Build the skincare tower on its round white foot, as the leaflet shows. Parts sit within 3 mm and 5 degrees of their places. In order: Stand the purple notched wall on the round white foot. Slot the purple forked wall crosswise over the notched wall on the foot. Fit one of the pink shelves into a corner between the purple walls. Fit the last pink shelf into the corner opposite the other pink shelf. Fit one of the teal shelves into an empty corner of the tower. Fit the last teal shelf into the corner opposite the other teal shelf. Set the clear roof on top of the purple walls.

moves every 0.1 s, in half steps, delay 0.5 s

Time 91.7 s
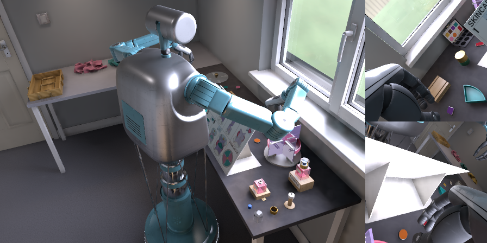C536 R589720551499600500421499562015t515532624i522563626m504562626e575678479 L487696668500600500400500494016t515469624i521438626m504437625e395658648

B515524513
B519531516
B522536519
B525541522
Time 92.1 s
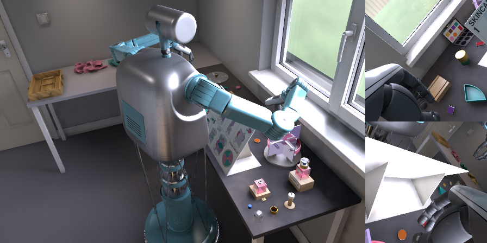C536 R589720552499600500421499561015t515532624i522563626m504562626e575678480 L486695669500600501400500494016t515469624i521438626m504437625e395658649

B528546524
B530550526
B532554528
B533556530
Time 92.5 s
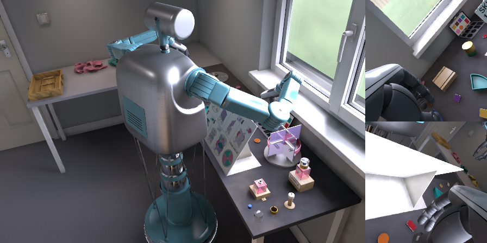C536 R587720571499600500419499558015t515532624i522563626m504562626e575678496 L478696683500600501401500489016t515469624i521438626m504437625e389658658

B534558531
B535559531
B536560531
B535559531
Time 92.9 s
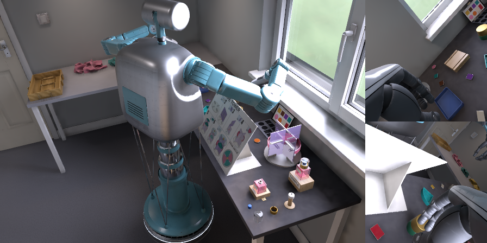C536 R578720610499600500414499551015t515532624i522563626m504562626e574678537 L461696712500600500402500481016t515469624i521438626m504437625e372658680

B534558531
B533555529
B532552528
B529549526
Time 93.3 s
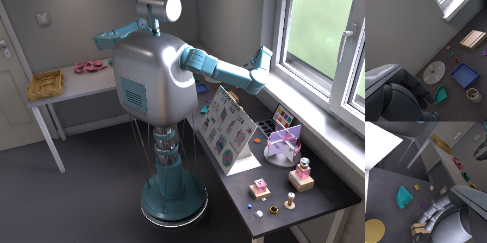C536 R567720646499600500410499543015t515532624i522563626m504562626e570678568 L441696738500600500404500472016t515469624i521438626m504437625e358658696

B526544523
B524539520
B521533518
B517527515
